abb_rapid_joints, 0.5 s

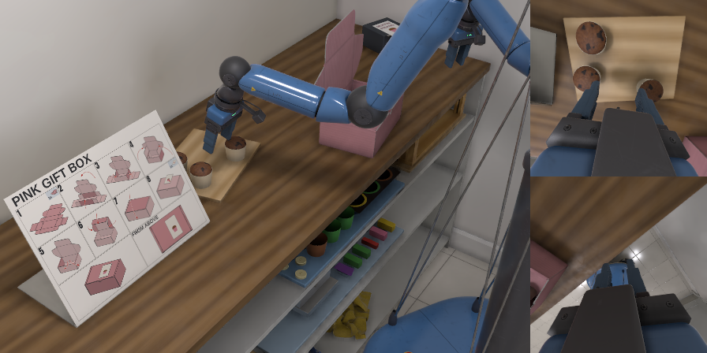R joints -1 6 108 0 -105 3, 496 -207 144, 16 0 -99, -4 -100 0, 30. L joints 45 18 85 4 -87 -14, 459 577 108, 24 14 -96, 51 -86 0, 67. Torso joints 798. Base. Camera -952 1143 1105, 72 -36 -59, -44 -90 0
T_ROB_R: MoveAbsJ [-1.4,6.3,108.3,-0.3,-105.4,3.3], vmax, fine, tool0;
T_ROB_R: g_MoveTo 29.9;
T_ROB_L: MoveAbsJ [45.5,17.9,84.9,4.3,-87.5,-14.4], vmax, fine, tool0;
T_ROB_L: g_MoveTo 66.7;
Set_torso [798.4];
Set_base [0.0,0.0,0.0];

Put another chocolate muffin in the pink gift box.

T_ROB_R: MoveAbsJ [-1.3,6.2,108.3,-0.3,-105.4,3.3], vmax, fine, tool0;
T_ROB_L: MoveAbsJ [48.3,36.5,53.7,1.4,-73.8,-5.0], vmax, fine, tool0;
Set_base [0.0,0.2,0.0];
